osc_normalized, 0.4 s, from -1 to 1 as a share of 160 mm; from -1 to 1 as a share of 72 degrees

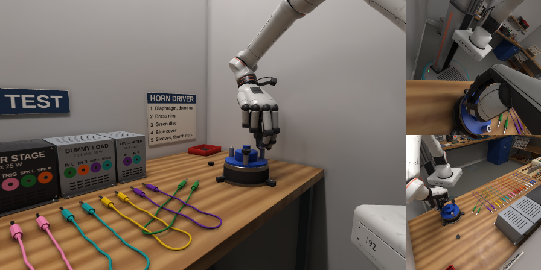R 261 -452 913, -1 0 -100, -21 98 0, 17, tips 21 47 176, 33 85 177, 9 85 177, -14 61 80, -31 59 72. Base. Camera 422 260 1038, 4 -99 -14, -100 -4 0

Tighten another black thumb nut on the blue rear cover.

[-0.004, 0.001, -0.001, 0.002, 0.005, -0.278, 0.97, 0.000, 0.000, 0.000, 0.000, 0.000, 0.000, 0.000, 0.000, 0.000, 0.000, 0.000, 0.000, 0.000, 0.000, 0.000, 0.000, 0.000, 0.000]
